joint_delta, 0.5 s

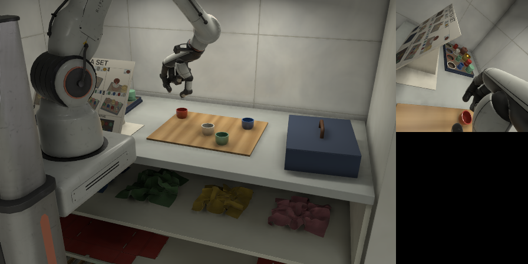R joints 17 27 105 33 64 -133, 609 -19 142, 3 4 -100, 42 91 5, 34, tips 21 28 162, 22 105 164, 9 62 105, -14 57 94, -31 56 85. Torso joints 572. Base. Camera -620 -633 580, 84 36 -40, 39 -92 0

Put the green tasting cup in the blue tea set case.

R626526475416581407500t499500500m500500500r500500500l501500500 B500500500
